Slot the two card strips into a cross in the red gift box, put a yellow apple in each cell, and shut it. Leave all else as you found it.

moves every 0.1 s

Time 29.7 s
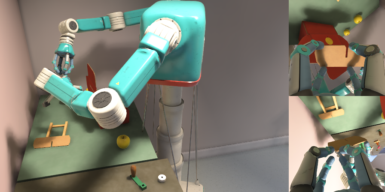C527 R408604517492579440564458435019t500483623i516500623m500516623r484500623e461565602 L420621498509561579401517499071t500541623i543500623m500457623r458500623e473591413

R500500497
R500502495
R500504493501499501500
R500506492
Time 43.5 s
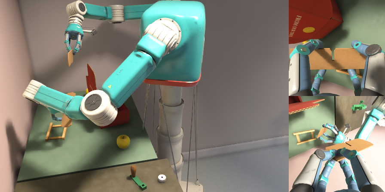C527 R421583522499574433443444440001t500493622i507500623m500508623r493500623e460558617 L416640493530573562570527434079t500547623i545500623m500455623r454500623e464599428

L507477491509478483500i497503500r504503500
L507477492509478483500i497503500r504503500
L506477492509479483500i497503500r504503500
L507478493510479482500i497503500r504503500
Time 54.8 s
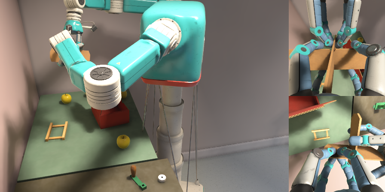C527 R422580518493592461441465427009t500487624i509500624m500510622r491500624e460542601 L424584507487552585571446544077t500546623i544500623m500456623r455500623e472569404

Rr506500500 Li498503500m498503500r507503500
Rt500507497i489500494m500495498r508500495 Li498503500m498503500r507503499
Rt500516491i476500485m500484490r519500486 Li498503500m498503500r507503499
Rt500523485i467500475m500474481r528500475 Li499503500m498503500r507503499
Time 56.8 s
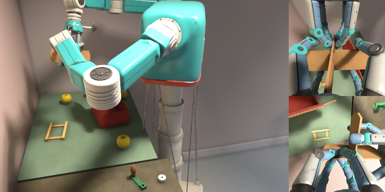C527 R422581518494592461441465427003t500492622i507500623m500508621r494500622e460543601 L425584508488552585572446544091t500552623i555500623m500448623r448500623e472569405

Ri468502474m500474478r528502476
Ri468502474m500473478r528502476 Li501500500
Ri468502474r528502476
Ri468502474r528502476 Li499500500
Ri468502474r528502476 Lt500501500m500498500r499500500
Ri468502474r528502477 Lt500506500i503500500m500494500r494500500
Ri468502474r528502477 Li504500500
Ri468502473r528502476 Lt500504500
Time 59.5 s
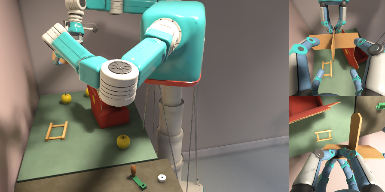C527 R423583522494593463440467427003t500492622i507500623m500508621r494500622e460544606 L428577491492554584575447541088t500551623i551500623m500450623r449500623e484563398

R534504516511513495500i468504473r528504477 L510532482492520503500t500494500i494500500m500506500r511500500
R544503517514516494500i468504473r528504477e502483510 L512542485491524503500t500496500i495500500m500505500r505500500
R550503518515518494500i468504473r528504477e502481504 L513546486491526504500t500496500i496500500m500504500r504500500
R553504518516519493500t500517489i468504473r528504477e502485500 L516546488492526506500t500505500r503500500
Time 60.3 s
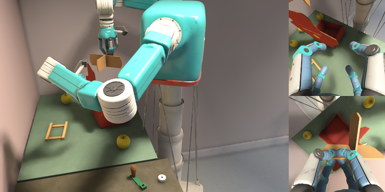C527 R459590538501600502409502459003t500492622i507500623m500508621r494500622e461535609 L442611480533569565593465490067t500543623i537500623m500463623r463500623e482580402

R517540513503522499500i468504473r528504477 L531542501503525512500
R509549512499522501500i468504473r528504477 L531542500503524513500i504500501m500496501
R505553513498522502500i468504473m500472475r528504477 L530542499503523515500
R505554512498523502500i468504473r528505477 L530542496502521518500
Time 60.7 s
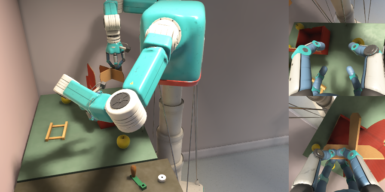C527 R466611545503600504400504494003t500492622i507500623m500508621r494500622e460545613 L457633480542573553586486451068t500540623i541500623m500459623r460500623e488588403

R504553511498523502500i468504473r528505477 L530542493501518521500
R504551511498522503500i468504473r527505477 L530540492500515522500
R504549511499520503500t500516489i468504473r527505477 L528537492500514521500
R504540509499516502500i468504473r528505477e503523506 L522530493500512517500
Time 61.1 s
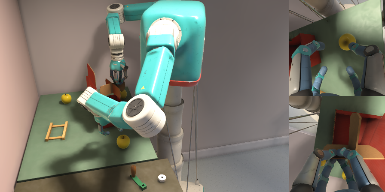C527 R468634549501600501404501527003t500491622i507500623m500508621r494500622e461559617 L469651477530584546572512431068t500541623i541500623m500459623r459500623e501590401

R502526506499511501500i468505473r528505477e503517504 L514520495500508512500
R501513503499506501500i468505473r528505477e502510503 L508510497500504506500
Ri468505473r527505477 L503503499500501502500
Ri468505473r527505477
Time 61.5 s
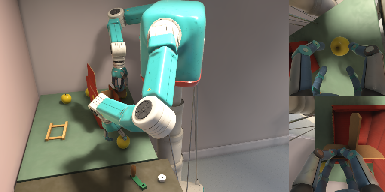C527 R469642551500600500407500537003t500491622i507500623m500508621r494500622e461564619 L473657475524587544564520426068t500541623i541500623m500459623r459500623e506590400

Rt500516490i468505473r527505477
Ri468505473r528505477
R500499500i468505473r528505477
Rt500515490i469505474m500473476r526505479 L501499500
R497502498500500501500t500513492i471505477m500475479r524506482 L502503501
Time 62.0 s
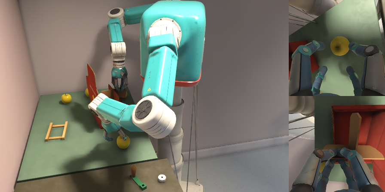C527 R469642551500600500407500537003t500491622i507500623m500508621r494500622e461564619 L473657475524587544565520426068t500541623i541500623m500459623r459500623e506590400

R494506496500500502500t500512493i472506479m500476480r522506483 L503508502
R491511494500500504500t500511493i473506480m500477481r521506484 L504514504
R490515493500500504500t500510494i474506481m500477482r520506485 L505519506
R492519495500500503500i475506482m500478483r520506486 L506521506
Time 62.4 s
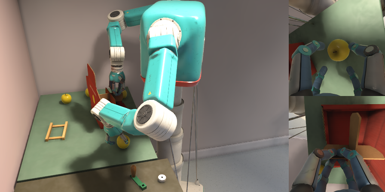C527 R465646548496600500407496537003t500491622i507500623m500508621r494500622e462567616 L475663477524587544565520426068t500541623i541500623m500459623r459500623e507594402

R495522497500500502500t500510495i475506482r519506487 L506519506
R497524499t500509495i475506482r519506487 L504514506
R499524499i476506482m500479483r519506487 L503510505
R499522500i476506483r519506487 L502506504
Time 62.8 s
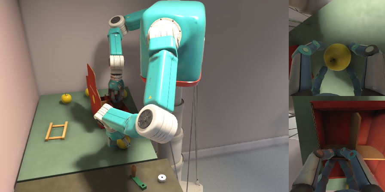C527 R463657547494600500407494537004t500491623i507500623m500508621r493500622e463574614 L477670480524587544565520426068t500541623i541500623m500459623r459500623e508599405

R499520500i476506483m500479484r519506487e503511496 L502504502t500495500i495500500m500505500r505500500
R500516500i476506483r518507487
R500513500i476506483r518507487 Lt500495500i495500500m500505500
R500510500i476506483r519507487 Lt500495500i495500500m500505500r505500500
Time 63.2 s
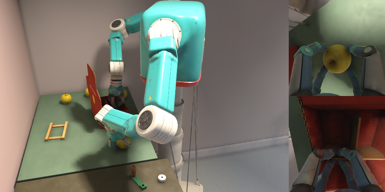C527 R463665547494600500407495537004t500491623i507500623m500508621r493500622e464578612 L477671480524587544565520426060t500536623i537500623m500463623r463500623e508600405

R500508500i476506483r519507487 Lt500495500i495500500m500505500r505500500
R500505500i476506483r519507487 Lt500495500i495500500m500505500
R501502500t500506497i482503489m500485490r514503492 Lt500499500i499500500m500501500r501500500
Rt500502499i495502497m500495497r504502498 Lt500493498i490500497m500511497r509500498
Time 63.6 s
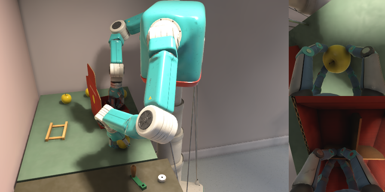C527 R462667547494600500407494537004t500491623i508500623m500508621r493500623e465580612 L477671480524587544565520426055t500534624i534500624m500465624r465500623e508600405

R501500500t500499500i501500500m500501500r499500500 Lt500487495i481500493m500520493r519500494
Rt500498500i502500500m500502500r498500500 Lt500482493i475500490m500525490r525500491
Rt500497500i503500500m500503500r497500500 Lt500483494i477500491m500524491
Rt500496500i504500500m500504500r496500500
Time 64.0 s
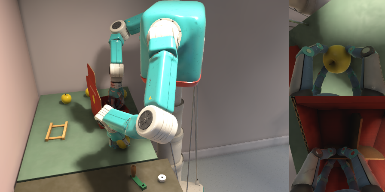C527 R462667547494600500407494537008t500489623i510500623m500510621r491500623e465580612 L477671480524587544565520426052t500532623i532500622m500467623r467500623e508600405

Rt500496500m500504500 Li478500492
Rt500496500i503500500
Ri501500500m500499500
Rm500497500
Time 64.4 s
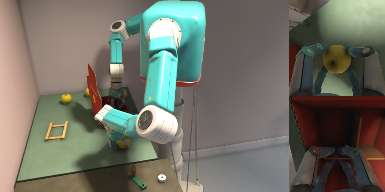C527 R463668547494600500407495537015t500484623i513500623m500513621r488500623e465580612 L477671480524587544565520426052t500532623i532500622m500467623r467500623e508600405

hold
Rm500498500
hold
Rt500501500
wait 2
Ri503500500m500502501r497500500
R500499500m500504502
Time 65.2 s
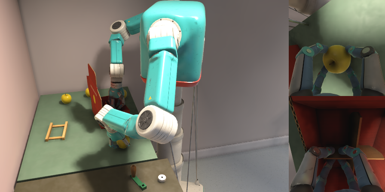C527 R463668547494600500407494537013t500485623i514500623m500511621r487500623e465580612 L477671480524587544565520426052t500532623i532500622m500467623r467500623e508600405

R500499501i502500500
hold
R500499500m500502501
hold
Rr499500500
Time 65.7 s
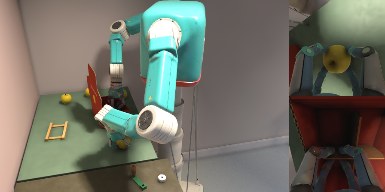C527 R462668548494600500407494537017t500485623i515500623m500515623r485500623e465580612 L477671480524587544565520426052t500532623i532500622m500467623r467500623e508600405

R501496500m500501500 L501497500
R501492500 L501493500
R500485500 L501487502500501501500
R500477500 L501481507500503501500
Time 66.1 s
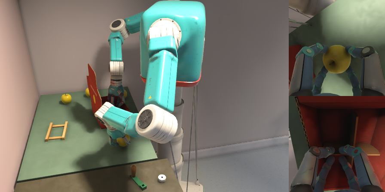C527 R462663547494600500407494537017t500485623i515500623m500515623r484500623e465578612 L477668481524587544564520425052t500532623i532500622m500467623r467500623e508599405

R501469502501499500500e494480504 L502480518500508502500
R501464504501497500500t500498500i501500500m500501500r499500500e493474505 L504483531500513504500
R503467510504492499500t500490500i510500500m500510500r491500500 L506486542501518505500
R506474519508486498500t500482500i518500500m500518500r482500500 L506487548501521506500
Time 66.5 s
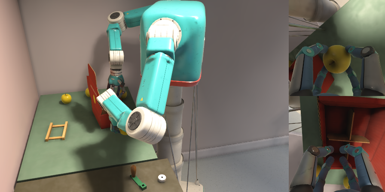C527 R463650551494600504404494529026t500479623i519500623m500519623r481500623e462568615 L479661495527588539545524414052t500532623i532500622m500467623r467500623e501603410

R511485526510481498500t500477500i524500500m500524500r477500500 L503486546500521508500
R517496529510476498500 L499483540498521510500
R523507526508473499500m500511500 L493479531497521513500
R528515522505472499500t500497500r495500500e500500501 L486475522496520516500
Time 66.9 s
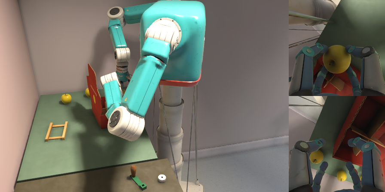C527 R471650563493599514401494492066t500460623i540500623m500540623r461500623e461563618 L477654510522593528511526404052t500532623i532500622m500467623r467500623e485612424

R525517523506473498500e500501498 L481476520493518517500
R515514527509475497500e499497497 L478479523490517517500
R502510533514477495500e498492496 L475483529488516517500
R491505537518478494500 L474487533486514517500e448482558
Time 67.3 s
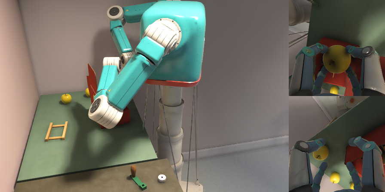C527 R476656574491597523409501459067t500459623i541500623m500540623r460500623e461561617 L467647519505599512484513402052t500532623i532500622m500467623r467500623e466611442

R485502538519480495500 L474490534486513517500e446468559
R485501538518481495500 L475491532486512516500e453462556
R489501531515485496500 L480492525489510513500e468468546
R493500520510490498500 L487494517493507508500e482477530
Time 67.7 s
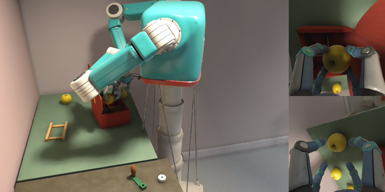C527 R469657591488588546425522438067t500459623i541500623m500540623r460500623e460557614 L455644532481598492466486407052t500532623i532500622m500467623r467500623e446597466

R496500510506494499500 L494496508497503504500e492488515
L498497503499501502500
hold
hold
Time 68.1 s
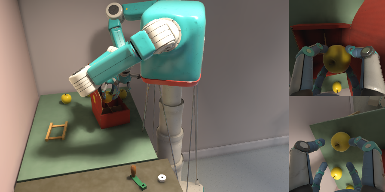C527 R468657593487586548428525436067t500459623i541500623m500540623r460500623e460557613 L454643534478597490465483408052t500532623i532500622m500467623r467500623e444594470

hold
Li478500493m499523492
R501499500 L501499499m499523492
R501502501 L499502498m499523492r524500491e498497497
R500508502 L497505496m499523492e496493496
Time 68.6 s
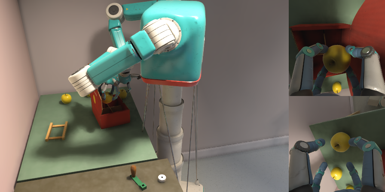C527 R468658593486586548427525436067t500459623i541500623m500540623r460500623e460557613 L453644533478597491465483408052t500532623i532500623m500467623r467500623e444593469

R499515504 L493510494m499523492e495492493
R498520505 L491516493m499523492e498497491
R499520506 L493521494m499523492e503504492
R499518506 L496523496m499523492e505508495
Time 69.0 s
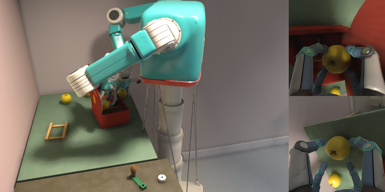C527 R468667595487586548427525436067t500459623i541500623m500540623r460500623e461563613 L450652530479597490465483408052t500532623i532500623m500467623r467500623e443592466

R499514506 L499524498m499523492
R499510505 L500523499m499523492
R499506504 L501520500m499523492
R499503503t500505500i495500500m500495500r505500500 L501516500m498523492
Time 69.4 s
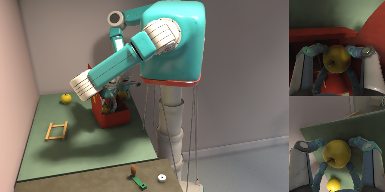C527 R467671597487587548427525436067t500460623i541500623m500540623r460500623e462567614 L450662530479597490465483408052t500532623i532500623m500467623r467500623e446596466

L500512500m498523492
Ri495500500m500495500r505500500 L501510500m498523492
Rt500505500i495500500m500495500r505500500 L501506500m498523492
Rt500505500i494500500m500495500r505500500 L501504499t500488496i484500495m499517495r517500494
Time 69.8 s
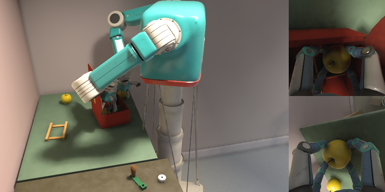C527 R467671597487587548427525436056t500466623i535500623m500535623r465500623e462567614 L450666530479597491465483408052t500532623i532500623m500467623r467500623e447598466

R501499500m500495500r505500500 L500501500t500497499i495500499m500505499r505500499
Rt500501500i497500499m500497499r502500499 L500499500500499500500t500501500i501500500m500499500r499500500
Rt500507498i488500497m500488497r512500497 Lt500502500i502500500m500498500r498500500
Rt500513496i479500493m500480493r520500493 Lt500502500i502500500m500498500r498500500
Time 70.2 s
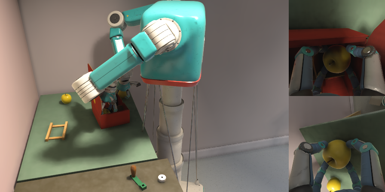C527 R467671597487587548427525436053t500467623i534500623m500533623r466500623e462567614 L450667530479597490465483408056t500534623i534500623m500465623r465500623e447599466

Rt500517494i475500491m500476491r524500491
hold
hold
hold
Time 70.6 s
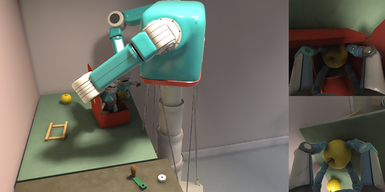C527 R467671597487587548427525436051t500468623i533500623m500532623r468500623e462568614 L450667530479597490465483408058t500535623i535500623m500464623r465500623e447598466

hold
R501495500 L501496500
R501489499 L501492500r499500500
R498481498500497500500 L502484500
R496475496500493499500 L504477501
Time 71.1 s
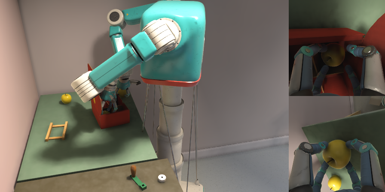C527 R467667597486587548429525434051t500468623i533500623m500532623r468500623e461564615 L450663530479597491465483408058t500535623i535500623m500464623r464500623e447597466

R492472491500486498500 L508470502501500500500
R488472487499480497500 L510467502502501500500t500496500i496500500m500504500r504500500
R485472484499475497500 L510471499507502501500t500489500i488500500m500512500r512500500
R483472482499473497500 L509479495514502503500t500489500
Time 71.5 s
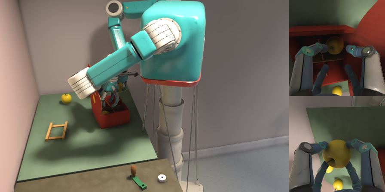C527 R462657593478588543446526420051t500468623i533500623m500532623r468500623e460552613 L453652531478597494464486408055t500534623i534500623m500466623r465500623e444594464

R483472481499472497500e500467492 L508490489521503504500t500488500i488500500m500512500r512500500
R483473481499472497500e501466494 L506498485526504504500t500498499i496500499m500504499r504500499
R484478480499472496500e502472495 L506502483528504504500t500493497i489500496m500511496r511500496
R485484477499472496500e503479493 L507502483528504505500t500499500i498500500m500502500r501500500
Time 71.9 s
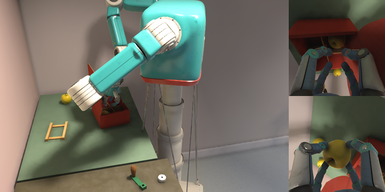C527 R453646583467590527490526404051t500468623i533500623m500532623r468500623e460539611 L456649526473591531460519410031t500522622i521500622m500478622r478500622e452593440

R487490475499472495500 L509503482527504505500t500493498i491500497m500509497r509500497
R488494472499472495500 L513503480526504505500t500490496i486500494m500514494r514500494
R487496471499472495500 L523505475523504504500t500501501i501500501m500500501r499500501
R489498471500472495500 L534508471520503504500t500498500i496500499m500505499r504500499
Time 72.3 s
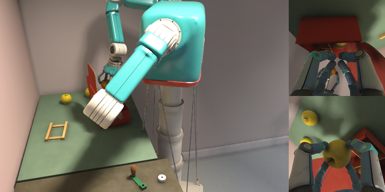C527 R448643571465593511532523408051t500468623i533500623m500532623r468500623e461534607 L462651518470571564454547425012t500514619i510500619m500489619r489500619e472593415

R491497473500472496500 L538508469517503503500t500506504i509500505m500491505r492500505
R494498475500472496500e502492484 L538508470514503503500m500494503e566492470
R498499477501472495500e503491481 L530506477510502502500e553494481
R501499479502472495500e503493481 L520504486506501501500r497500501e539498490
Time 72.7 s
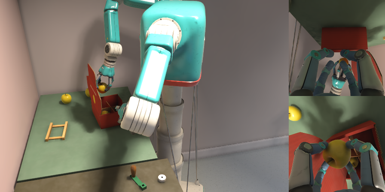C527 R445643561469595499564520426051t500468623i533500623m500532623r468500623e462530600 L475654508470556577449559437023t500519623i518500623m500482623r482500623e499590402

R503499481503473496500e504493481 L509502493
R502498483502476497500e502498488 Li501500500
R502499487502482497500e500502497
R502499493501489498500e499504502
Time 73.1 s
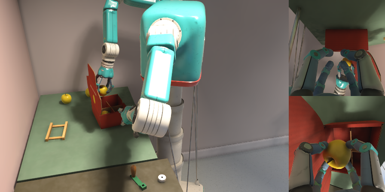C527 R446643553477597492589517458051t500468623i533500623m500532623r468500623e463529595 L479655505470553579449561440026t500520623i519500623m500481623r480500623e504590400

R501499497500495499500e499503502
R501498499500498500500
hold
hold
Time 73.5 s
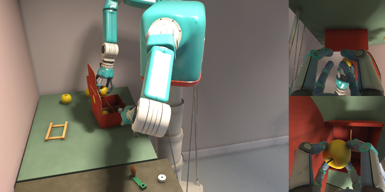C527 R446643552479597491591516462051t500468623i533500623m500532623r468500623e463530595 L479654505470553579449561440026t500520623i520500623m500481623r480500623e504590400

R498502500
R496506499
R495512498
R493517498
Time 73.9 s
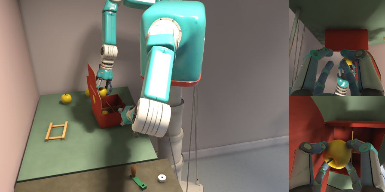C527 R445646551479597491591516462051t500468623i533500623m500532623r468500623e462533595 L479655505470553579449561440026t500520623i520500623m500481623r480500623e504590400

R494521499
R497523499
R499524499
R500523500e498525501
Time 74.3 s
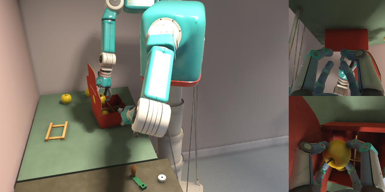C527 R443657551479597491591516462051t500468623i533500623m500532623r468500623e461543593 L479654505470553579449561440026t500520623i520500623m500481623r480500623e504590400

R500519500e498526508 L501499500e499500500
R500516500e499522507 Le501500500
R499512500
R500510500
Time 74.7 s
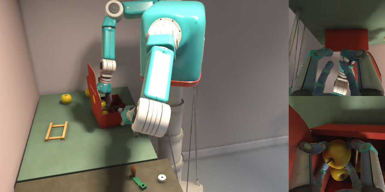C527 R442665551479597490591516462051t500468623i533500623m500532623r468500623e460552595 L479655505470553579449561440026t500520623i520500623m500481623r480500623e504591400

R500506500
R501504500t500512497i482500494m500483495r517500495
Rt500504499i494500499m500494499r506500499
R500499500t500499500i501500500m500501500r499500500
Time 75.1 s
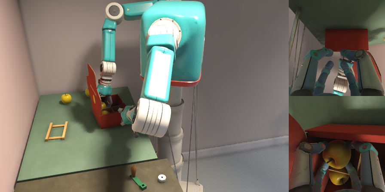C527 R442667551479597490591516462052t500467623i533500623m500533623r467500623e460554595 L479655505470553579449561440026t500520623i520500623m500481623r480500623e504591400

Rt500498500i502500500m500502500r498500500
Rt500498500i502500500m500502500
hold
hold
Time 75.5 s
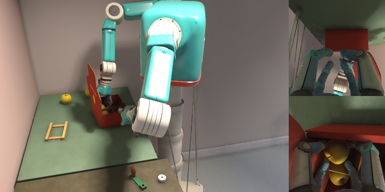C527 R442667551479597490591516462056t500465623i536500623m500534623r466500623e460554595 L479655505470553579449561440026t500520623i520500623m500481623r480500623e504591400

hold
hold
R501496500
R501492500
